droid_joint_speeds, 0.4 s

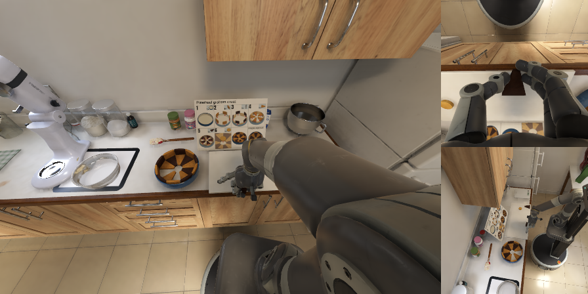R joints 33 -12 52 143 1 47 -102, 354 120 70, 8 1 -100, -17 99 0, 22, tips 0 -21 175, 30 10 175, 0 24 178, -30 116 164. Torso joints 739. Base. Head 11 47. Camera 18 171 694, 67 13 -73, 18 -98 0

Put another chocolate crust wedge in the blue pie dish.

[-0.10, -0.05, -0.05, -0.13, -0.05, 0.22, -0.16, 0.95, 0.000, 0.000, 0.000, 0.000, 0.000, 0.000, 0.000, 0.000, 0.000, 0.000, 0.000, 0.000, 0.000, 0.000, 0.000, 0.000, 0.00, 0.00]
